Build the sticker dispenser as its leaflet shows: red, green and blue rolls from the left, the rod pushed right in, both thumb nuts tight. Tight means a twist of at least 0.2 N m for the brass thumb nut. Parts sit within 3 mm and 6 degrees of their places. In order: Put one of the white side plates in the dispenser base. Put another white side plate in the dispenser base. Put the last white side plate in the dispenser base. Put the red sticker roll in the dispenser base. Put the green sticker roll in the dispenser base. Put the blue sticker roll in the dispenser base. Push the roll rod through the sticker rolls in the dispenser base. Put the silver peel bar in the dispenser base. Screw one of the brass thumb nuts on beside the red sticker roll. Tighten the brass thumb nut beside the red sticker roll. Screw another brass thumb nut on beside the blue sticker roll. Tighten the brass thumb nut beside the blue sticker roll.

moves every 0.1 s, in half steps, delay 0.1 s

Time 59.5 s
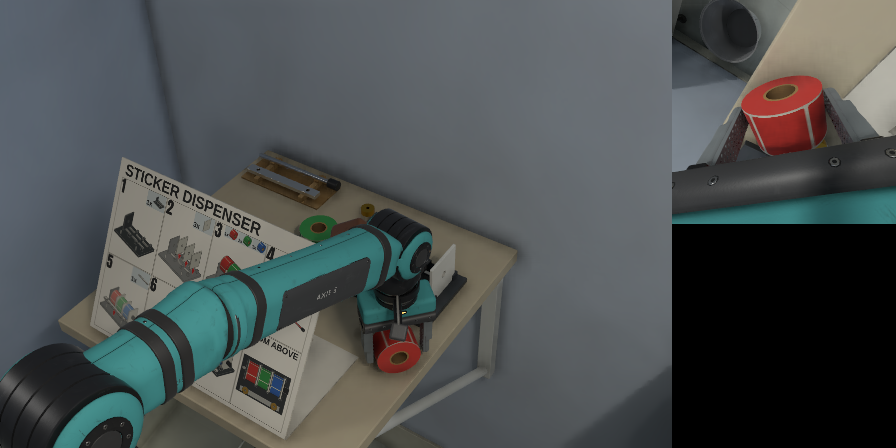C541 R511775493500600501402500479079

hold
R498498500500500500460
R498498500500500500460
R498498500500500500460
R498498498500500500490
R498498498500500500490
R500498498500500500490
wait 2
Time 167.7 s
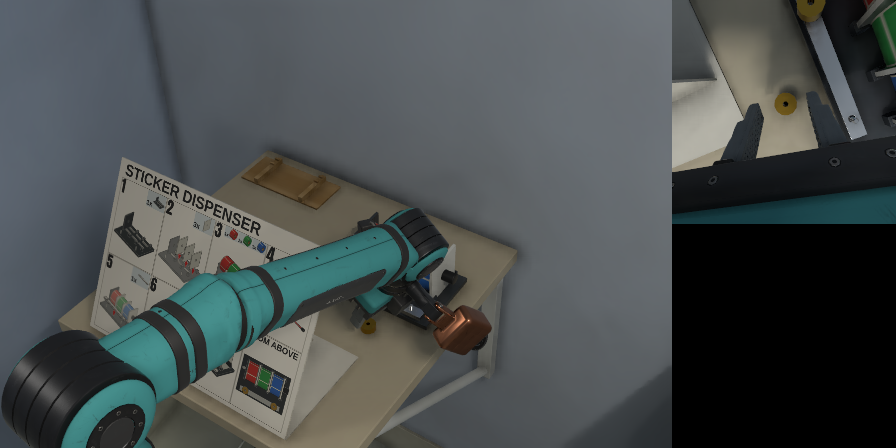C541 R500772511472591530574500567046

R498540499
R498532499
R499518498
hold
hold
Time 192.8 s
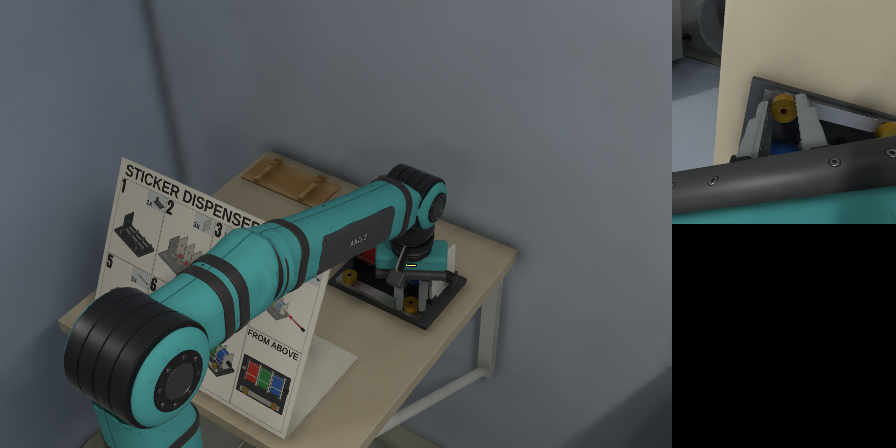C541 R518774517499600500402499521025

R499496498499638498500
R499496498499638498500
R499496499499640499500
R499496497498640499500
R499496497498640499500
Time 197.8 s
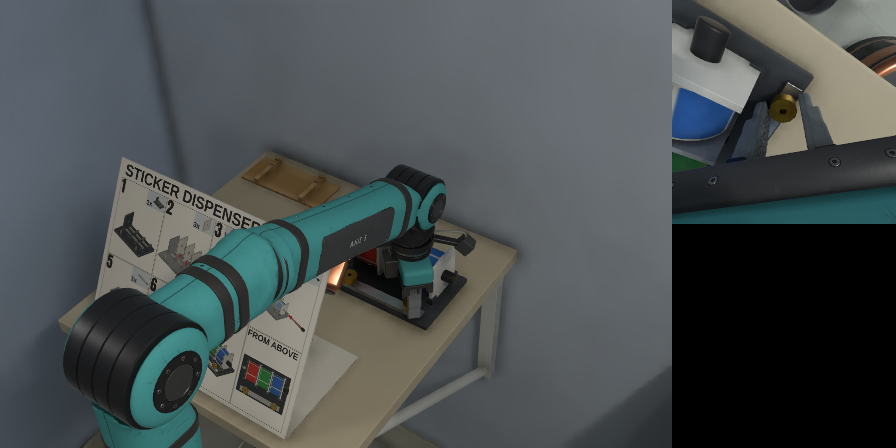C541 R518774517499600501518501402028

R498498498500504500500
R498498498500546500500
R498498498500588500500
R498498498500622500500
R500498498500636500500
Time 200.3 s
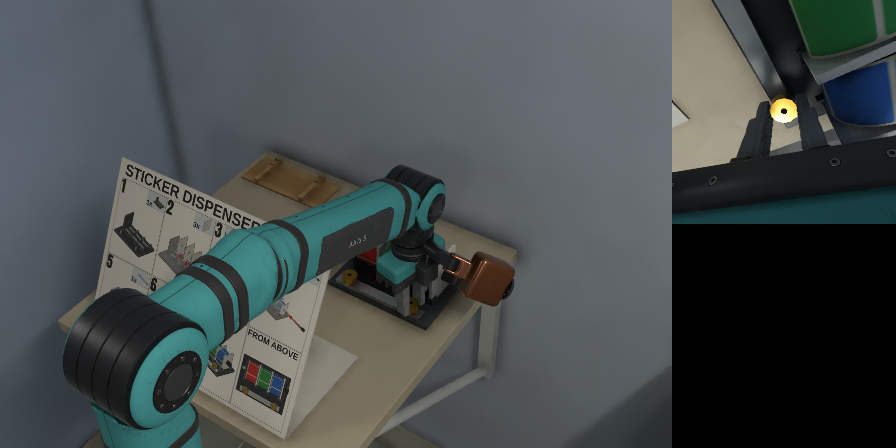C541 R518774517500600501582499558025

R498496499499638502500
R498496499499632502500
R498496498500594502500
R498496498498552502500
hold
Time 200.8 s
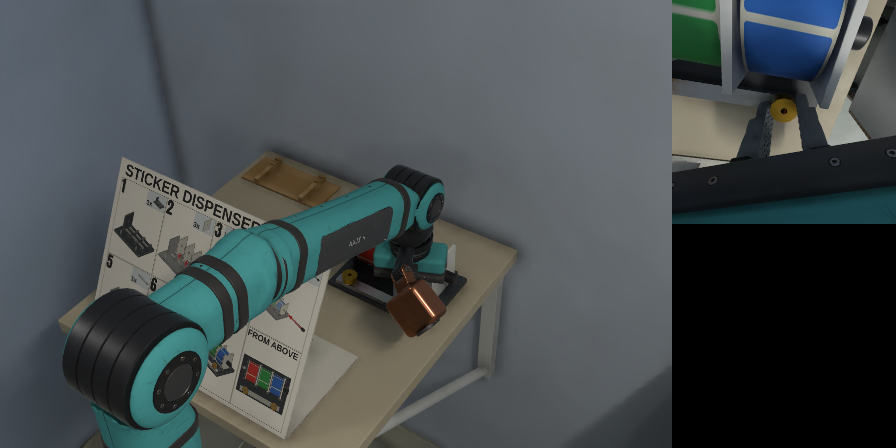C541 R518774517501600500596500474025

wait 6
R499494498
hold
hold
R499496498500500500510
R499496498500492500506
R497496499500454500500
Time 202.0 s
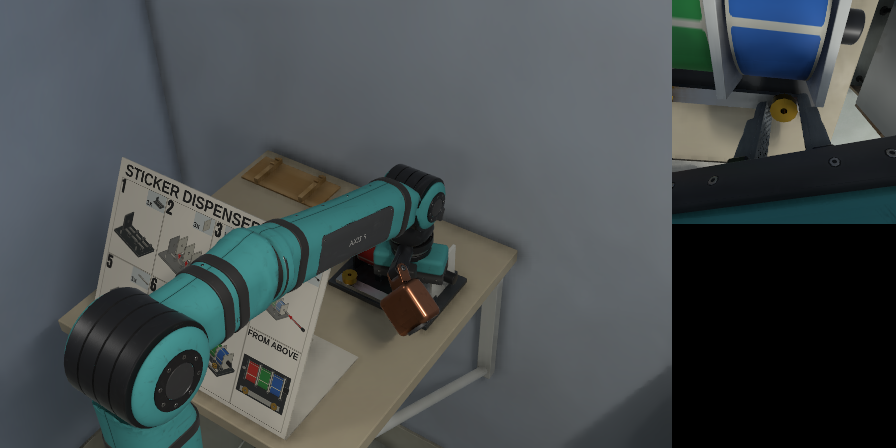C541 R518774517500600500595500470035

R498498499500412500500
R498498499500378500500
R498498498500364500500
R498498498500360500500
R499498498502360501500
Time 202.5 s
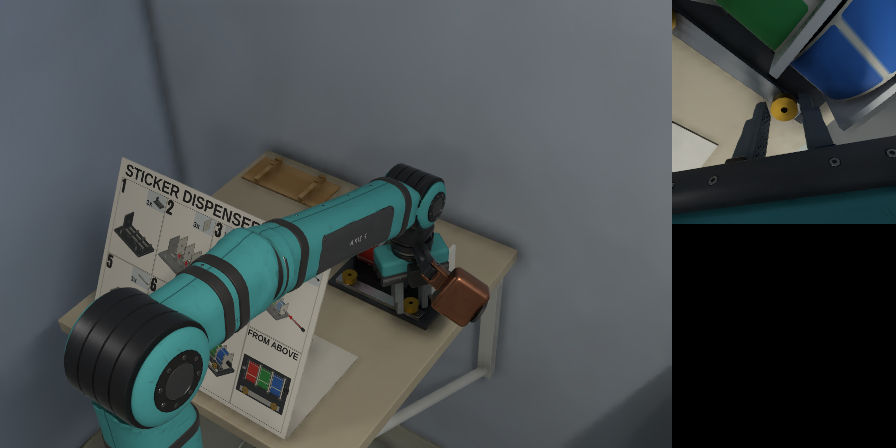C541 R518774517500600500593500538031

R498498499502362501500
R498498499503362500500
R499498498502362499500
R499498498502360499500
R499498498502360499500
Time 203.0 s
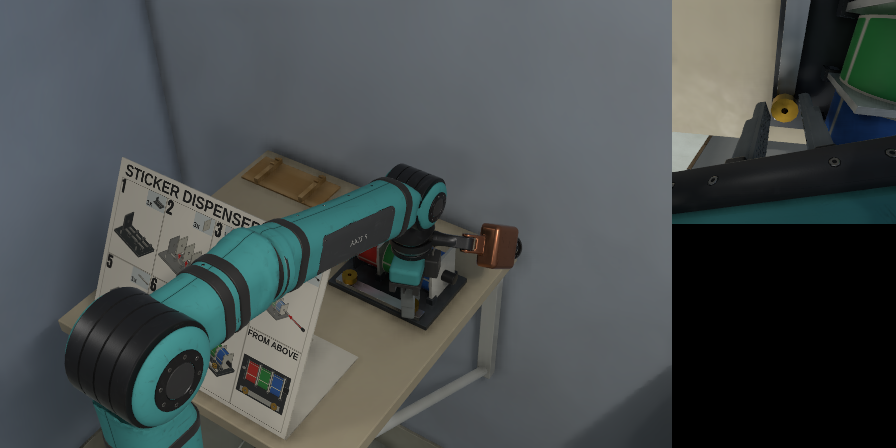C541 R518774517499600500518500598031

R500498498502360500500
R498498498502362500500
R498496499503362499500
R498498499503362499500
R498498499502360501500
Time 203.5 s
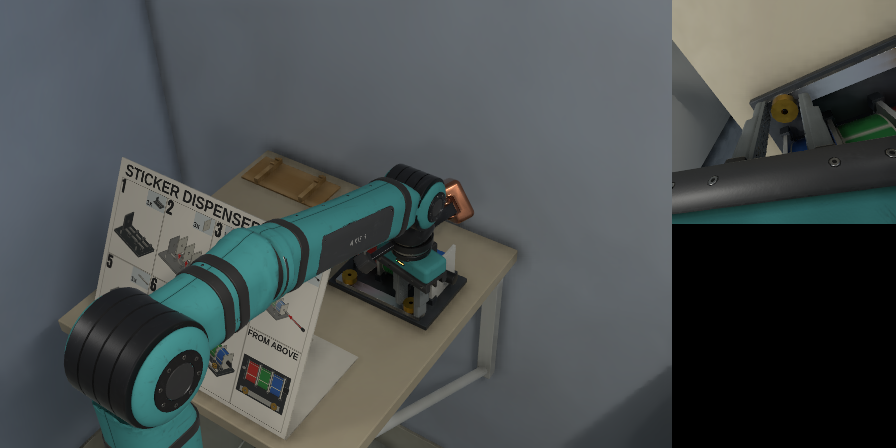C541 R518774516500600500434500575031

R499498498500360500500
R500498500500360500500
R500498500500362500500
R500498498500362502500
R498498498500362502500
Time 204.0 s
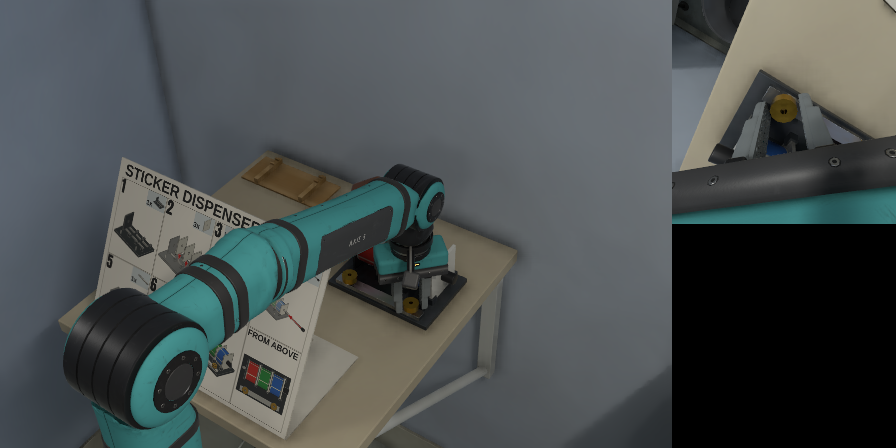C541 R518774517500600500403500474031

R499498497499362502500
R498498499500360500500
R499498499500360500500
R499498498500360500500
R499496498500368500500
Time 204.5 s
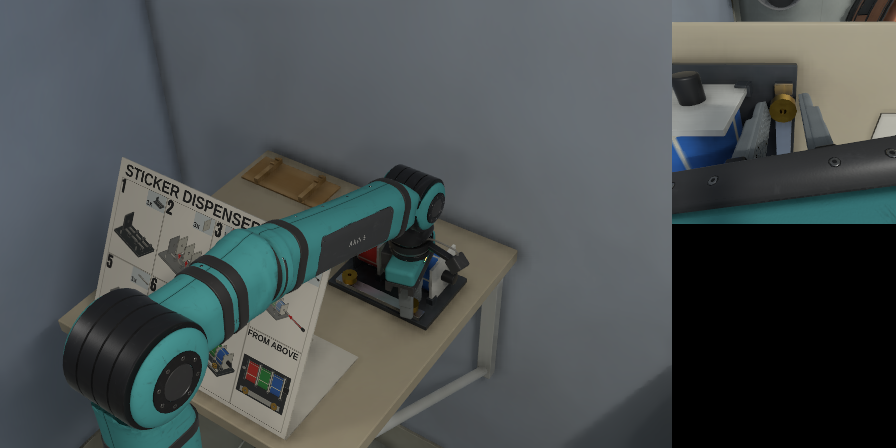C541 R518774516500600500470500404031

R500498500500406500500
R498498500500450500481
R498498500
R498498498498504500500
R498498498498544500500
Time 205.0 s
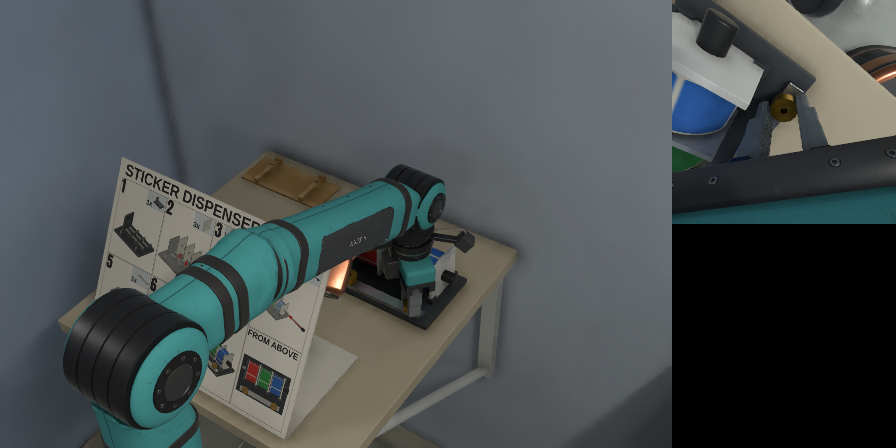C541 R518774517500600501522501402025

R498498498498586500500
R498498498500618500500
R498498498500630500500
R498498498500632502500
R499498498501632502500
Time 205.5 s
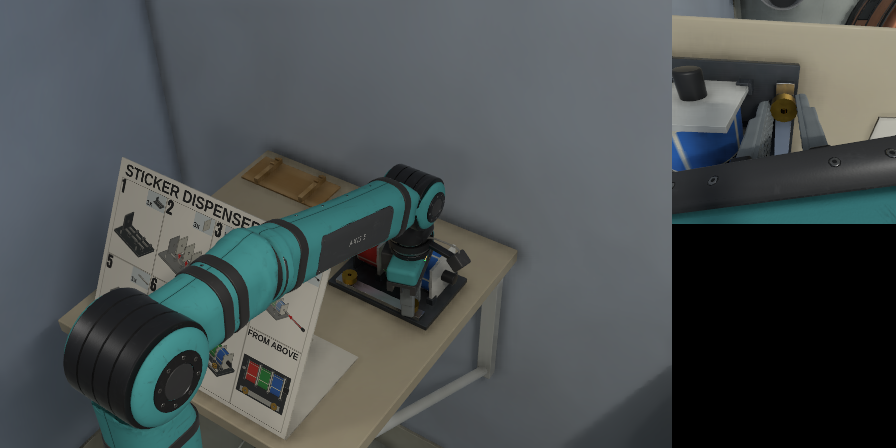C541 R518774517500600500457500410025

R499498498500634500500
R499498499500634500500
R498498499500634500500
R499498497500632500500
R499498498500632500500
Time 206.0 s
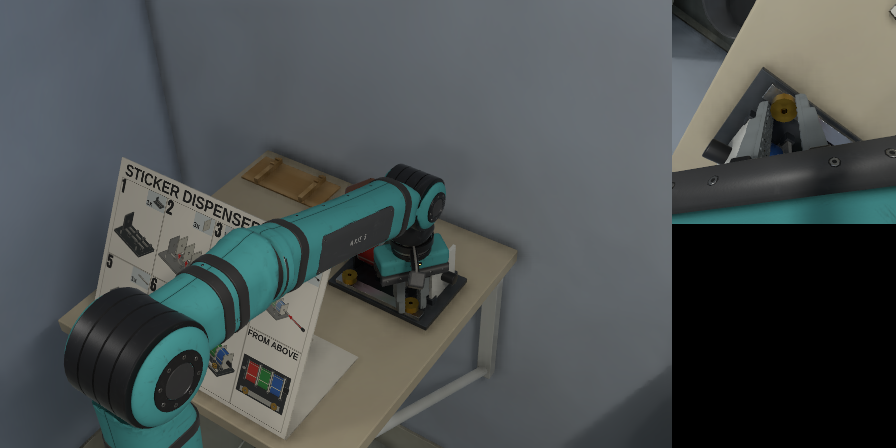C541 R518774517500600500401500484025

R498498498500632500500
R498498498500634500500
R499498498500634500500
R499496498500634500500
R499496498500632500500
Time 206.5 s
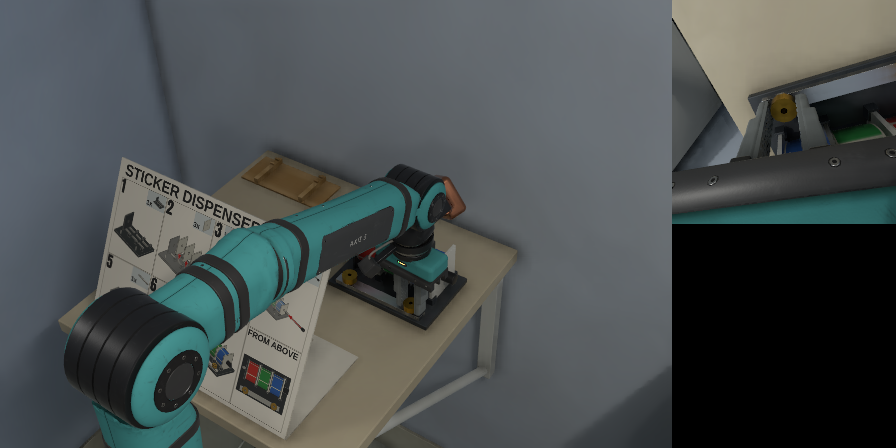C541 R518774517500600500431500572025

R498496499500632500500
R499496497500632500500
R499496498500634500500
R498496498500634500500
R498496498498634500500
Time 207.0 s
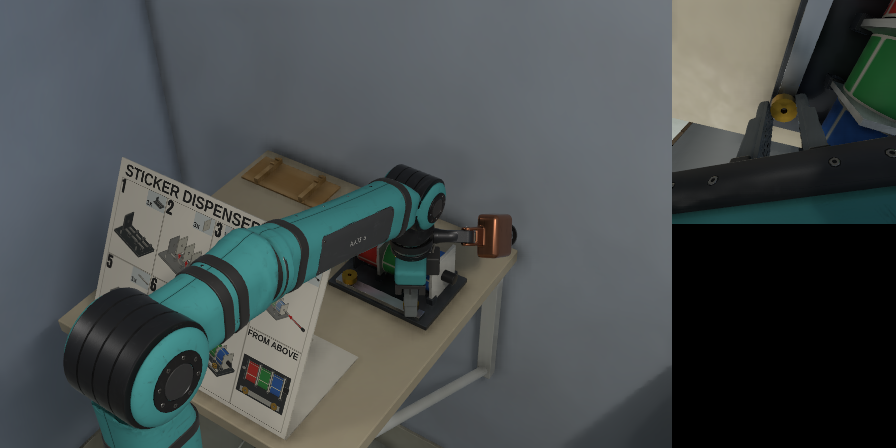C541 R518774517500600500519500598025

R499496498498634501500
R499496498498632501500
R499496498498626501500
R500496497499590502500
R499496497500552500500
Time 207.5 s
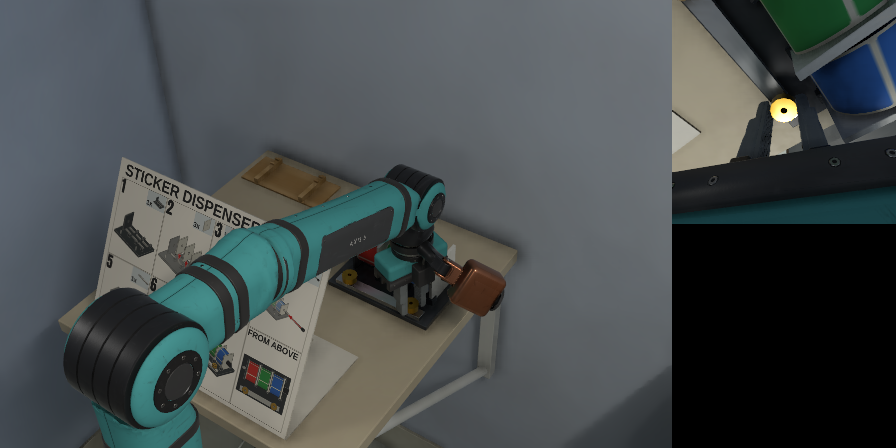C541 R518774517500600500590500543026

R499496497500520500500
hold
hold
hold
R498496499500512500500
R498496499500520500500
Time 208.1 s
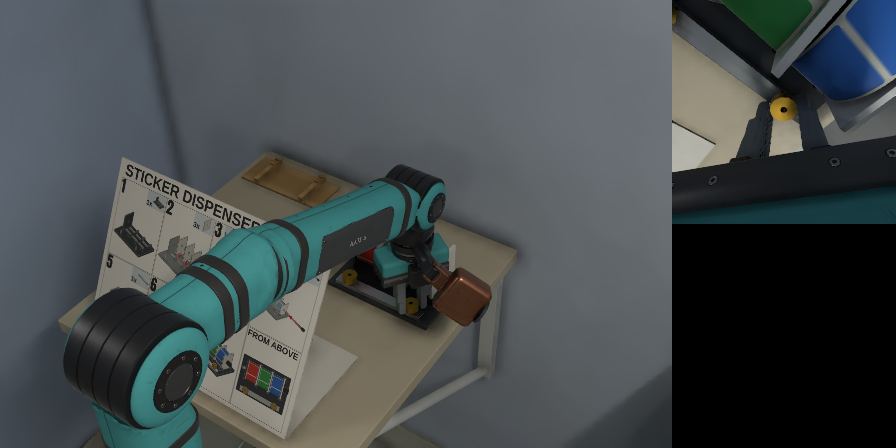C541 R518774516500600500595500530026

hold
R498498499500512500500
hold
hold
hold
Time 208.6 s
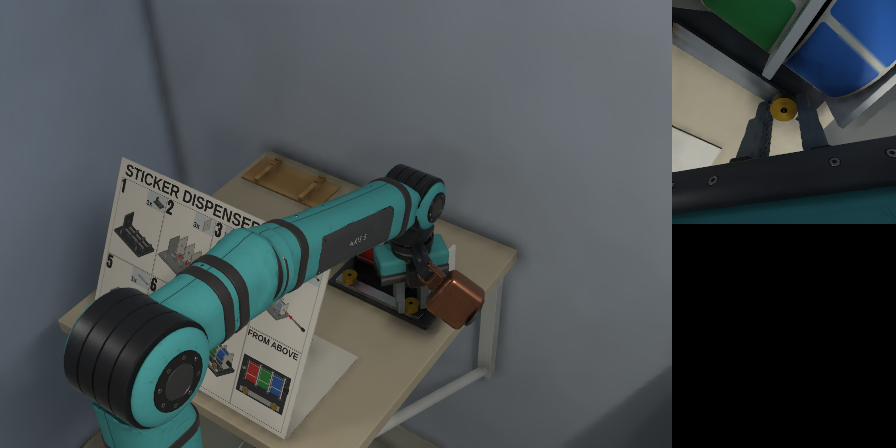C541 R518774517500600500598500522026

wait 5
R498500500500500500510
R498500500500492500506
R498500500500460500500
R499498498500424500500
R499498498500396500500
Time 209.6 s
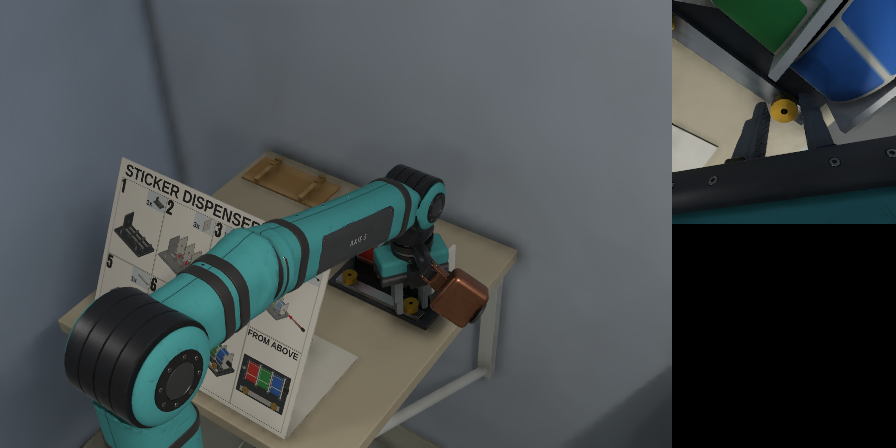C541 R518775517500600500595500532032

R499498497500384500500
R498498499502380501500
R499498499503386500500
R499496498502418499500
R499496498502456499480
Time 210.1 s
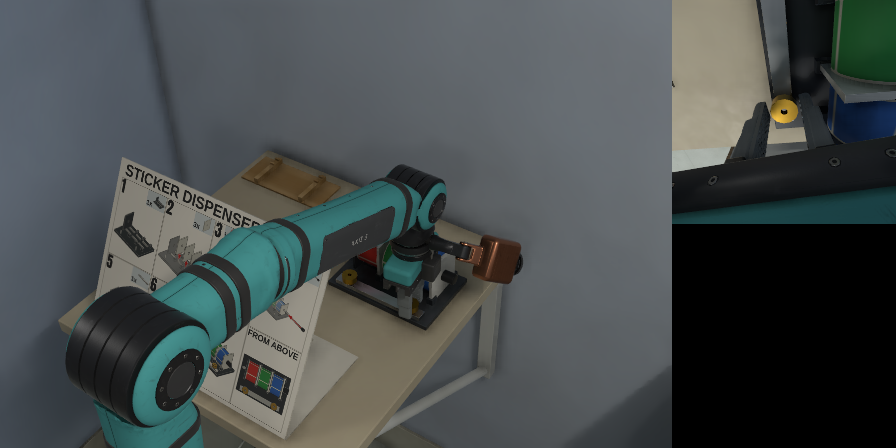C541 R518775517499600500541500591032

hold
R499498498500504500500
R499498498500534500500
R499498498500568500500
R499498498500594500500
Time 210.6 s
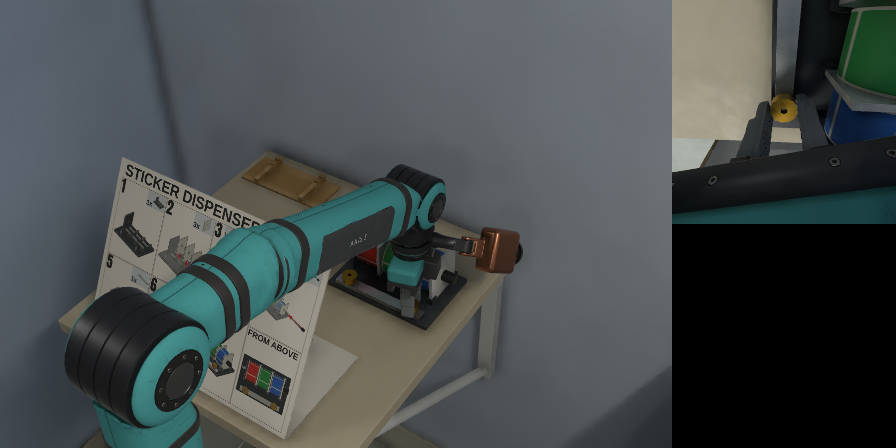C541 R518774517499600500539500592026

R497498499500598500500
R499498498500572500500
R499498499500540500500
R498498499
hold
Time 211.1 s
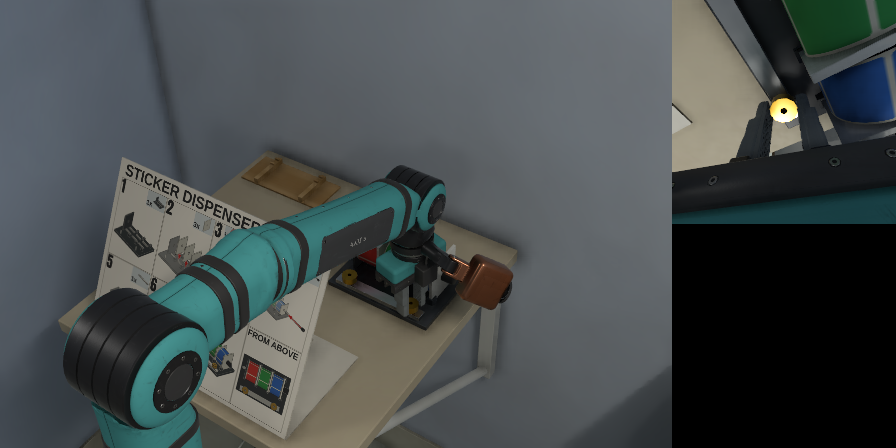C541 R518774517500600501579500561026

hold
hold
R498498499500510500500
R498498499500518500500
R498498499500518500500
hold
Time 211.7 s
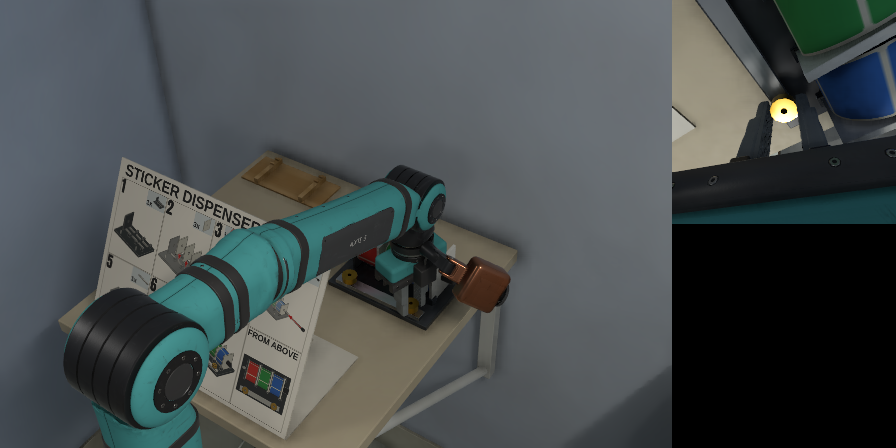C541 R518774517500600501583500556026

hold
hold
hold
R498498499500502500510
R498498499500502500507
hold
